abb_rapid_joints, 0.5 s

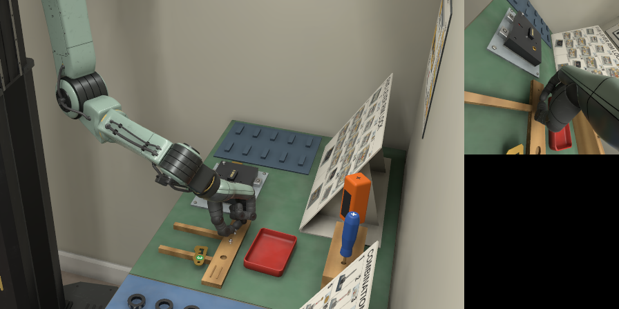R joints 35 2 88 40 -77 -101, 514 -143 18, 26 -14 -96, 55 83 3, 0, tips 22 44 129, 25 66 131, 8 54 76, -13 52 67. Torso joints 817. Base. Camera 631 -1249 899, -10 85 -52, 99 14 4
MoveAbsJ [34.9,1.9,88.3,40.2,-77.4,-101.2], vmax, fine, tool0;
g_MoveTo 0.0;
Set_thumb [22.0,43.6,128.6];
Set_index [24.8,65.6,131.0];
Set_middle [8.3,54.3,75.9];
Set_ring [-13.4,52.1,67.1];
Set_torso [817.2];
Set_base [0.0,0.0,0.0];

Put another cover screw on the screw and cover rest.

MoveAbsJ [34.9,1.9,87.7,40.2,-77.0,-101.6], vmax, fine, tool0;
Set_thumb [22.0,42.6,128.6];
Set_index [24.9,66.6,131.0];
Set_middle [8.3,53.9,76.2];
Set_ring [-13.4,52.2,67.1];
